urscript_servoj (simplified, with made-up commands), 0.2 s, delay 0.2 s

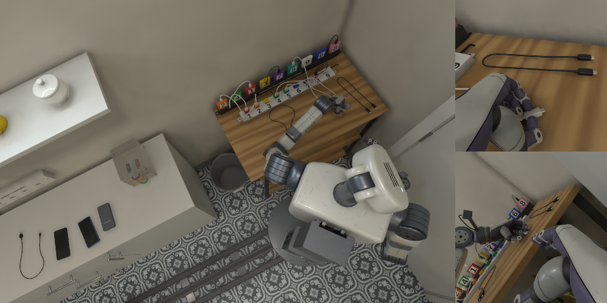R joints -14 16 -6 95 116 -49 -15, 416 -86 842, -3 100 2, 100 3 1, 96, tips 15 -12 123, 21 106 124, 4 106 125, -13 107 122, -28 104 102. L joints 21 13 -23 92 24 -66 35, 595 77 819, -3 -44 -90, -100 -3 6, 2, tips 18 -34 105, 19 -58 107, 6 -44 71, -10 -40 64, -21 -40 57. Torso joints 722. Base. Camera -201 157 2256, 23 25 -94, 42 -90 -13
right: servoj([-0.2441, 0.2789, -0.0996, 1.6563, 2.0182, -0.8608, -0.2698])
right: rq_move(0)
right: set_thumb([0.015, -0.012, 0.123])
right: set_index([0.021, 0.106, 0.124])
right: set_middle([0.004, 0.106, 0.125])
right: set_ring([-0.013, 0.107, 0.122])
right: set_little([-0.028, 0.104, 0.102])
left: servoj([0.3749, 0.2233, -0.4035, 1.6061, 0.4272, -1.1461, 0.6123])
left: rq_move(250)
left: set_thumb([0.018, -0.034, 0.105])
left: set_index([0.019, -0.058, 0.107])
left: set_middle([0.006, -0.044, 0.071])
left: set_ring([-0.010, -0.040, 0.064])
left: set_little([-0.021, -0.040, 0.057])
set_torso([0.722])
set_base([0.000, 0.000, 0.0000])

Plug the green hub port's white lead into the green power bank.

right: servoj([-0.2452, 0.2791, -0.0997, 1.6583, 2.0179, -0.8601, -0.2695])
left: servoj([0.3868, 0.2584, -0.4024, 1.6945, 0.4257, -1.2307, 0.6140])
left: rq_move(255)
left: set_thumb([0.019, -0.041, 0.102])
left: set_index([0.020, -0.051, 0.104])
left: set_middle([0.006, -0.044, 0.067])
left: set_ring([-0.010, -0.040, 0.059])
left: set_little([-0.021, -0.041, 0.054])
